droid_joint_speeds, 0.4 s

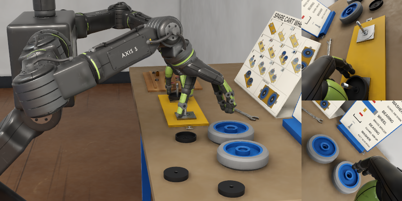R joints 109 89 -91 117 89 -71 15, 418 -376 128, 0 -1 -100, 97 25 0, 96, tips 15 -12 123, 21 106 124, 4 106 125, -13 107 122, -28 104 102. L joints 92 53 -95 120 80 -50 15, 426 100 21, -1 0 -100, -56 83 0, 67, tips 15 -5 125, 24 -87 126, 6 -87 126, -10 -42 57, -22 -41 52. Torso joints 331. Base. Camera 200 -1458 508, 8 95 -31, 100 -9 -2

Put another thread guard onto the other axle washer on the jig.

[0.00, 0.00, 0.00, 0.00, 0.00, 0.00, 0.00, 0.00, 0.000, 0.000, 0.000, 0.000, 0.000, 0.000, 0.000, 0.000, 0.000, 0.000, 0.000, 0.000, 0.000, 0.000, 0.000, 0.07, 0.00, 0.06, 0.00, 0.11, -0.07, -0.02, 0.26, 0.000, -0.003, 0.000, 0.000, 0.003, 0.000, 0.000, 0.000, 0.000, 0.000, 0.001, 0.008, 0.000, 0.000, 0.011, 0.000, 0.000, 0.000, 0.000]
